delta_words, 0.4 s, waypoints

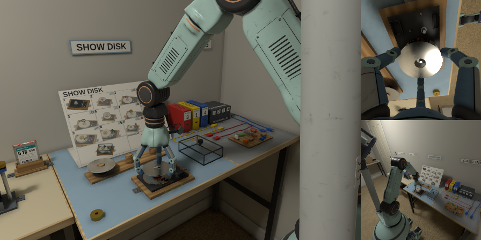R -76 405 647, 0 100 0, -5 0 -100, 90, tips 0 -54 147, 46 26 147, -46 26 147. Base. Camera 464, 0 35 94, 100 0 0

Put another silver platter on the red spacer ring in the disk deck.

R down 10 near 1 tipaway 0 close 15t500503500i495498500m505498500 B500500500
